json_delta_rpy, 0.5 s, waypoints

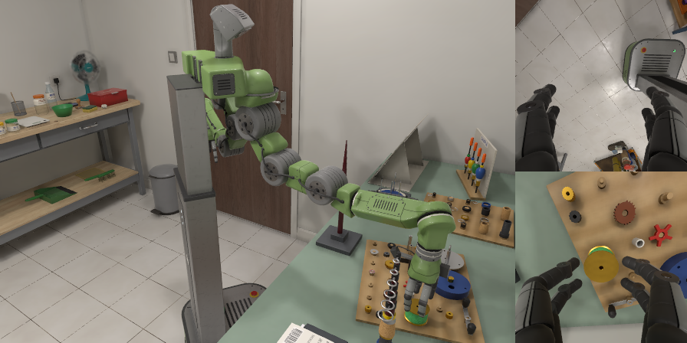R 351 -710 79, 0 0 -100, 82 57 0, 61, tips 18 -39 147, 18 39 146, -18 39 146, -18 -39 146. L 36 472 102, 0 0 -100, 0 -100 0, 126, tips 18 74 147, 18 -74 147, -18 -74 147, -18 74 147. Base. Camera -288 -1317 820, 28 87 -41, 95 -32 -3

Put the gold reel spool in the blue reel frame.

{"right": {"position": {"x": -0.1, "y": -0.2, "z": -25.9}, "grip": 0.43, "thumb": {"thumb_x": 0.0, "thumb_y": 6.0, "thumb_z": 0.0}, "index": {"index_x": 0.0, "index_y": -5.5, "index_z": 0.0}, "middle": {"middle_x": 0.0, "middle_y": -5.5, "middle_z": 0.0}, "ring": {"ring_x": 0.0, "ring_y": 5.5, "ring_z": 0.0}}, "left": {"position": {"x": -0.1, "y": -0.1, "z": 0.1}}}
